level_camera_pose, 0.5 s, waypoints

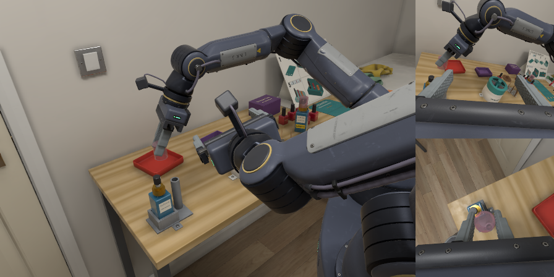R -149 349 630, -43 89 -14, -30 0 95, 33. L 19 241 495, -22 16 96, 92 -30 26, 110. Base. Camera 564, -3 47 88, 100 7 0
R463587407457589486470500595033 L505560374478516596592470526110 B500500500

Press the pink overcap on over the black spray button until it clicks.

R459597399456589489475500597022
